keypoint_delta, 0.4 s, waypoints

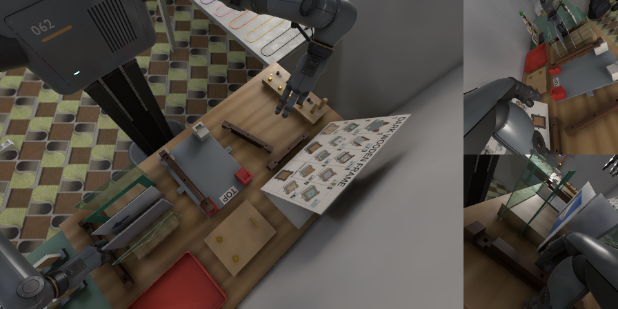R -385 785 -61, 1 100 2, 70 -3 71, 47, tips 17 11 124, 26 76 125, 6 74 125, -13 41 67. L 196 560 387, 0 100 -1, 45 1 89, 96, tips 17 13 122, 29 -106 123, 6 -107 125, -13 -40 67. Base. Camera 805, 4 94 34, 100 -4 0

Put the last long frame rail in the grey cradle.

R500500500511500511489500489t500507500i499490500m500490499r500500500 L500500500t500500500r500500500 B500500500
